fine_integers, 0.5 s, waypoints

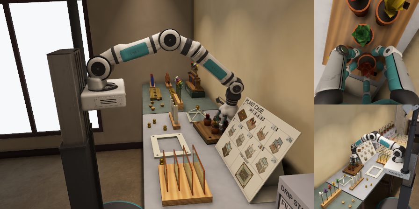R 701 -35 884, -8 22 -97, 81 -55 -19, 51, tips 0 -32 146, 31 -9 146, 20 27 146, -20 28 147, -32 -10 146. Base. Camera 158 -1187 1430, 14 94 -31, 99 -16 -5
70105,-3483,88389,-25777,-13448,-494,5077,0,-3238,14602,3083,-946,14627,1952,2671,14619,-2030,2813,14664,-3164,-1010,14589,0,0,0

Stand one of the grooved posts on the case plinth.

70126,-3503,93761,-25778,-13448,-496,5231,0,-3377,14613,3268,-1089,14626,1992,2700,14616,-2001,2761,14662,-3208,-1031,14587,-5,-2,0
